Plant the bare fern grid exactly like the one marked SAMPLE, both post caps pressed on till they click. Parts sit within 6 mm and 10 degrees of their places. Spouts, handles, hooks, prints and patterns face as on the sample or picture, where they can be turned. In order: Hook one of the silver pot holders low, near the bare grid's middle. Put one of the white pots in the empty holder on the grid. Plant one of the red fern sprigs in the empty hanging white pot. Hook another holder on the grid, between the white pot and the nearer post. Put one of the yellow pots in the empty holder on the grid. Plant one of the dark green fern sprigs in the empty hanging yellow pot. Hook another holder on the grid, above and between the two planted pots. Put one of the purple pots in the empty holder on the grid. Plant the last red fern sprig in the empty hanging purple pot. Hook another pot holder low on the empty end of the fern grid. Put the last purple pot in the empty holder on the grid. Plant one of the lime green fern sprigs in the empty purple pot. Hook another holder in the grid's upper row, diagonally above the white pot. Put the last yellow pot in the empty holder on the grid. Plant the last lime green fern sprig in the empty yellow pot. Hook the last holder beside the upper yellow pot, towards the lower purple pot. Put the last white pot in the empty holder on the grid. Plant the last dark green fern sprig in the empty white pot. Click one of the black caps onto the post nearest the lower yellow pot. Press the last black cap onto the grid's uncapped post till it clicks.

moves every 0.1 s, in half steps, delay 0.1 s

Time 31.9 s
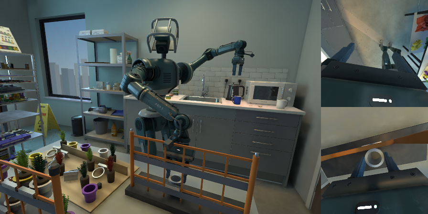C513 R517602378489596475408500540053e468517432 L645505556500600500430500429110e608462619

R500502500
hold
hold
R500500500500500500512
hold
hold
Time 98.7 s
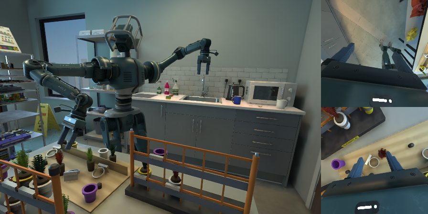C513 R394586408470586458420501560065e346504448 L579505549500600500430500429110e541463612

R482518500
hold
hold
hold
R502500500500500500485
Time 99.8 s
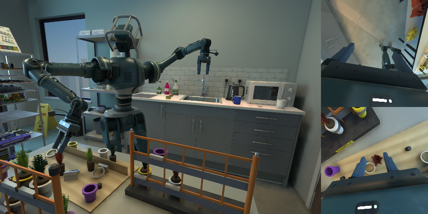C513 R388590408468585458421501562050e345503449 L579505549500600500430500429110e541462612

R498542502
R498556502502500500500
R500564500
R500558500
R498548502
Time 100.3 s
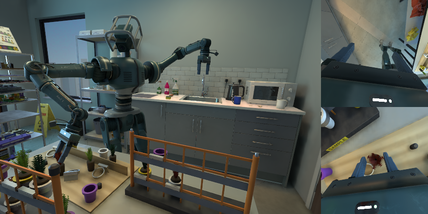C513 R388604408468586459421500562050e349507445 L579505549500600500430500429110e541462612

R500534502
R500522502
R500510500
R500502500
hold
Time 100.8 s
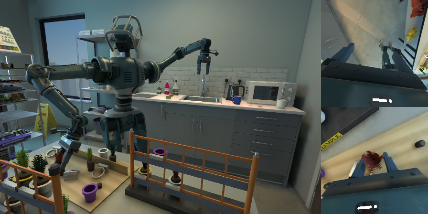C513 R388610408468586459421501562050e353510442 L579505549500600500430500429110e541462612

hold
R500500500500502500482
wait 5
R500500500500500500497
hold
hold
hold
hold
R500478500
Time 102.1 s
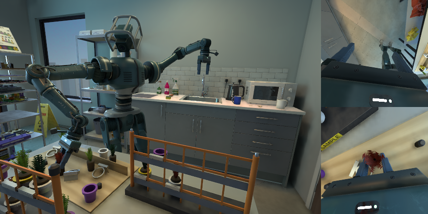C513 R388610408468586459422501562034e353510442 L579505549500600500430500429110e541462612

R504456499
R519446494500498500500
R540442487498496500500
R566442482498494500500
R589442477498494500500
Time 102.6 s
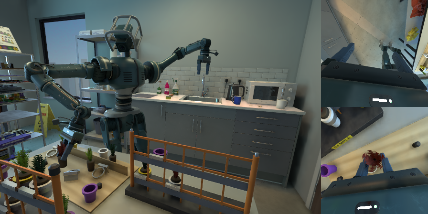C513 R394597406469585458421501561034e351508443 L579505549500600500430500429110e541462612

R601444476498494500500e552512458
R606448479498492500500
R609452485498492500500
R611458495500492500500
R614458498500490500500
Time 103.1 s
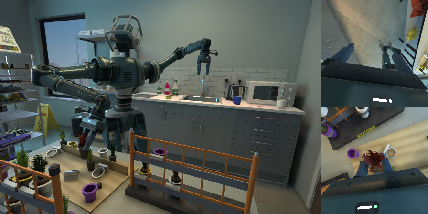C513 R426582401472585455416502555034e370512431 L579505549500600500430500429110e541462612

R615458502500490500500e593500466
R615460504500492500500
R613462505500492500500
R615462502500490500500
R616462496500490500500
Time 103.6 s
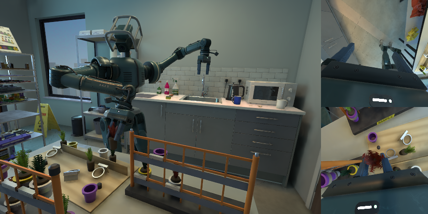C513 R458571402476585453412501547034e397512424 L579505549500600500430500429110e541463612

R614464488500492500500e602486501
R612466480498492500500e604486509
R612466468498494500500e604486517
R606472459498494500500e599486524
R594480451498494498500
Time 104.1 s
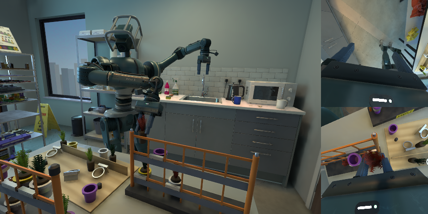C513 R489561395478584451409500541034e426508428 L579505549500600500430500429110e541463612

R579492448498496500500
R553502452498496500500
R531510463
R511508477
hold
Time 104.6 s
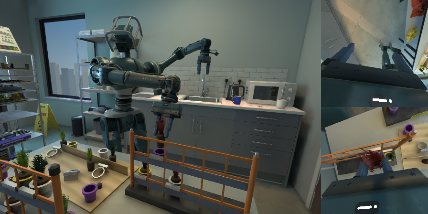C513 R502561385479584450408500539034e441509434 L579505549500600500430500429110e541463612

hold
hold
hold
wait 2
R499514496
R498530492500502502500
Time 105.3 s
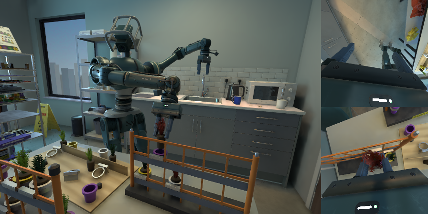C513 R502561385479584450408501539034e442509434 L579505549500600500430500429110e541463612

R499536494
R500536498
R498536498
R500532498
R500524500
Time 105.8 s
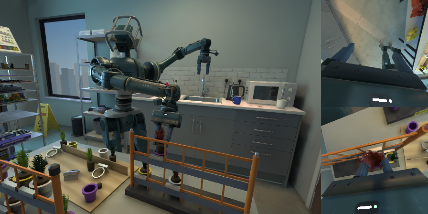C513 R501571383478584450408500540034e444515436 L579505549500600500430500429110e541463612

R500516502
R500508500
hold
R500500500502500500500
hold
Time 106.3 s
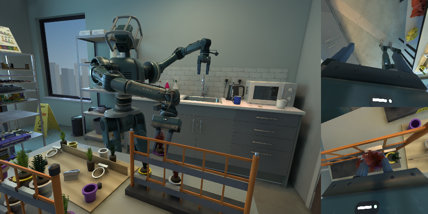C513 R501574383478584450408500540034e444516437 L579505549500600500430500429110e541463612

hold
R500500500500500500516
hold
hold
hold
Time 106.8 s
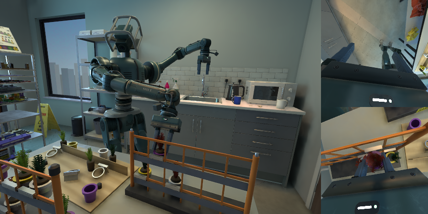C513 R501574383478584451408500540043e444516437 L579505549500600500430500429110e541463612

hold
hold
hold
hold
R515486532e504486501
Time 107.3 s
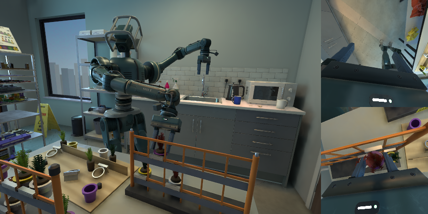C513 R501574383478584451408500540050e444516437 L579505549500600500430500429110e541463612

R524476562500496502500
R501482571509484506500
R465498565521468512500
R426508555530452516500
R397514553537440519500e381490452
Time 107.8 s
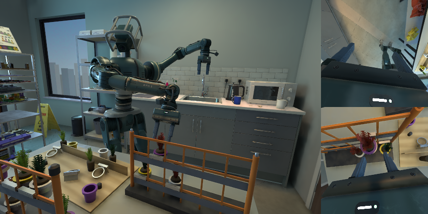C513 R499571399481588455403491522050e432513430 L579505549500600500430500429110e541463612

R384516551539434518500
R381516548538432516500
R381516544537432512500
R380518540537432509500
R380518540536430505500
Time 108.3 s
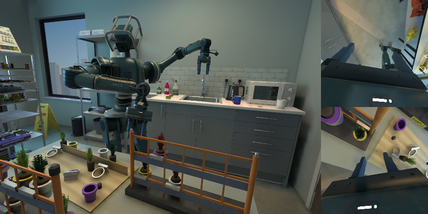C513 R471575411488596475410479463050e403512424 L579505549500600500430500429110e541463612

R380516540533428501500e369488526
R380516540532428497500e369484538
R380516540529430494500e377482549
R382518539529430490500
R384518539528428486500
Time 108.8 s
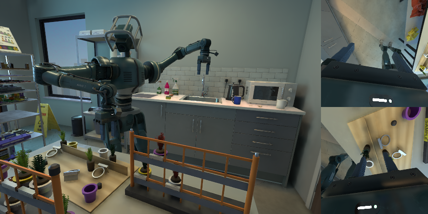C513 R435580423498600502461501408050e360508436 L579505549500600500430500429110e541463612

R384522539525428482500
R385524537524430480500
R385528537524430477500
R387532534520428471500
R386536532518430468500
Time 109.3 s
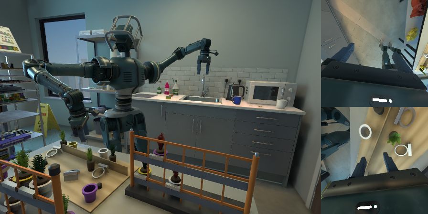C513 R406587433506597525521523405050e342503452 L579505549500600500430500429110e541463612

R386536532517432466500e471490545
R388538532517432464500e480498533
R390540532516434460500e489504517
R394540531514440458500
R407538526510448461500
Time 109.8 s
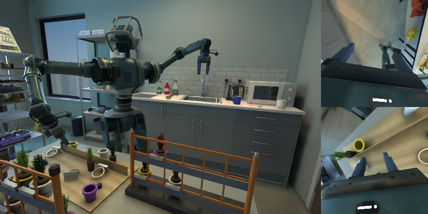C513 R371598443515586549583515447050e335501463 L579505549500600500430500429110e541462613

R430536519508462472500
R457528509504476481500
R480516504500486490500
R494506501
hold
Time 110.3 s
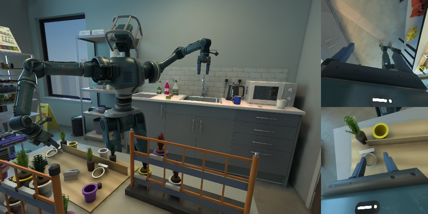C513 R358605446518580558596499471050e336503460 L579505549500600500430500429110e541462613

R500500500
R500500500500500500467
hold
hold
hold
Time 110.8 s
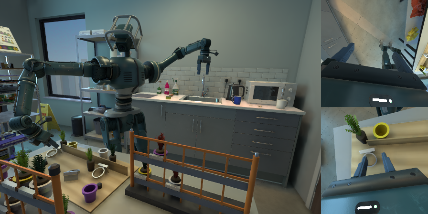C513 R358605446518580558596499471032e336503460 L579505549500600500430500429110e541462613

hold
hold
hold
hold
R500522502502502500500
R500544502
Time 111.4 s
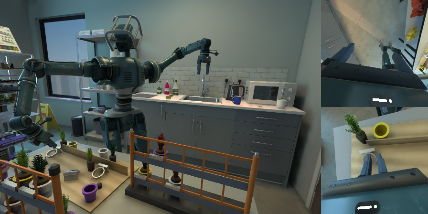C513 R358606447518580558596499471017e336503460 L579505549500600500430500429110e541462613

R503552503500502500500
R501550506
R500538508
R499524506
R501512504
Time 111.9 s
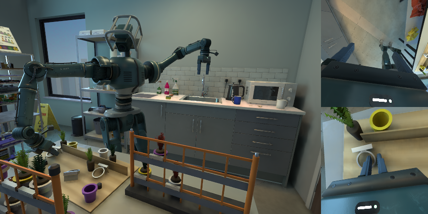C513 R358618448519579558595499470017e345507450 L579505549500600500430500429110e541462613

hold
hold
hold
R500500500500500502483
hold
hold
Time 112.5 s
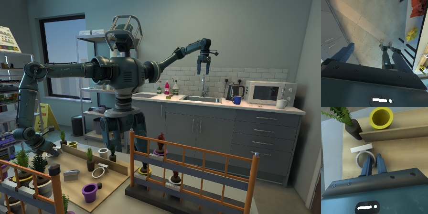C513 R358619448518579558595500470011e346507448 L579505549500600500430500429110e541462613

hold
hold
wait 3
R502478500500500498500
R504456499500502500500e462480541
R510444490497508507500e463474547 Le500500500
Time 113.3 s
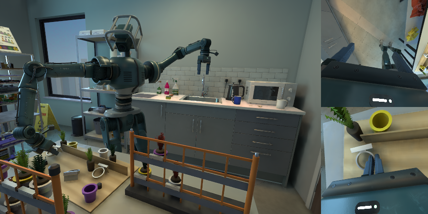C513 R358616448519580558595500470005e344507450 L579505549500600500430500429110e541462613

R524440479497518515500
R548436465496536528500
R573436458492552539500
R587440455491562543500
R593444456488568541500
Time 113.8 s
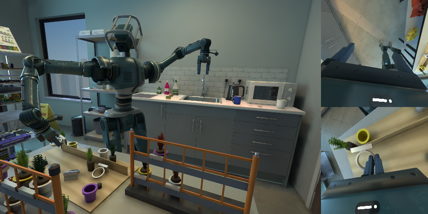C513 R371599440515587547579518441005e336500461 L579505549500600500430500429110e541462613

R597448455488570539500
R599452456487574535500
R597452457484576532500
R597452457484578530500
R592456460485574526500
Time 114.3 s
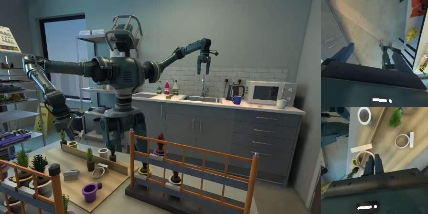C513 R398585427509596525515524404005e339499457 L579505549500600500430500429110e541462613

R582462464486568519500
R564470472486554513500
R543478483491536508500
R523488491497518503500
R507496496498506500500
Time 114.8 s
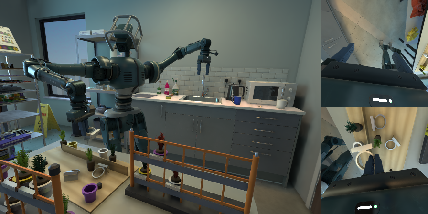C513 R416576420505599511464512407005e348503446 L579505549500600500430500429110e541462613

hold
R498502500
hold
B501505500
B502514500
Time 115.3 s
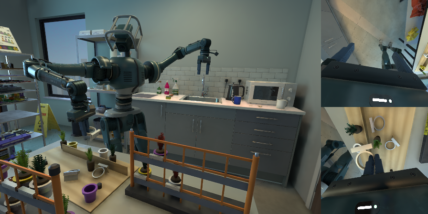C513 R416576420505599510464511407005e348503446 L579505549500600500430500429110e541462613

B503522500
B503525500
B503524500
B502520500
B501512500
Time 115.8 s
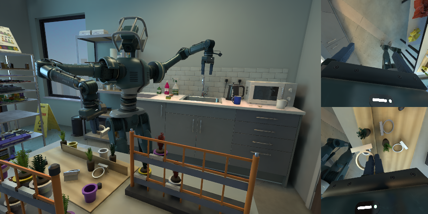C513 R425576427505599510464511407005e356503453 L589505557500600500430500429110e550462619

B502504500
B506504500
B513509500
B521515500
B528520500
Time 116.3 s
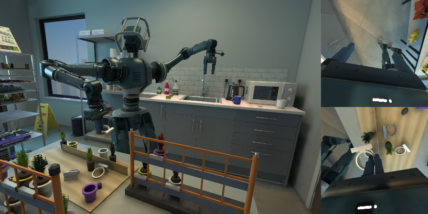C513 R433576427505599510464512407005e365503454 L596505557500600500430500429110e559462620

B533525500
B538529500
B542532501
B545534501
B547535500
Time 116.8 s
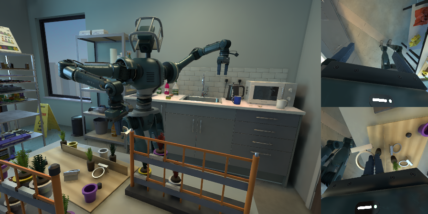C513 R460576424505599510464511407005e392503450 L623505554500600500430500429110e585462617

B548535500
B547535500
B545534500
B543532500
B539529500
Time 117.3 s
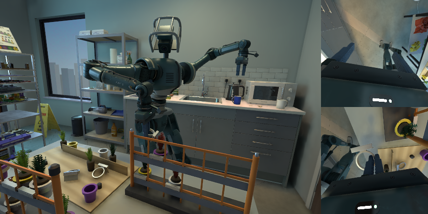C513 R489576420505599510464511407005e418503446 L652505549500600500430500429110e611462613

B534526500
B528521500
B522516500
B515511500
B508506500
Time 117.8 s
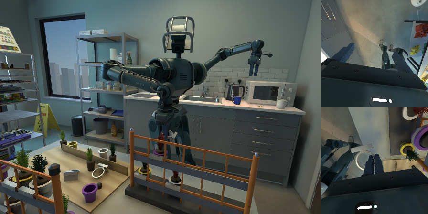C513 R510576417505599510464511407005e442503443 L673505546500600500430500429110e635462610

hold
hold
hold
hold
hold
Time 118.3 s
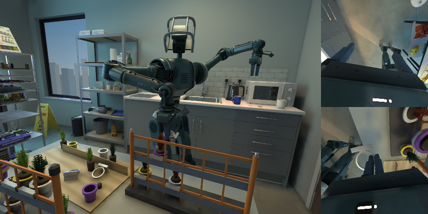C513 R510576417505599510464511407005e442503443 L673505546500600500430500429110e636462610

hold
hold
R517508484496516503500
R538516467493534506500
R559524449489550508500
R572530436486564509500
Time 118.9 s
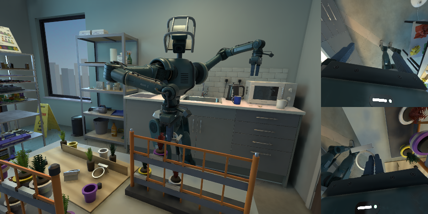C513 R516578412503600506448507415005e450507437 L673505546500600500430500429110e636462610

R581536428482574510500
R586536423479578506500
R590536422476580503500
R587536420476580501500e608532467
R585538419475578497500e610530477
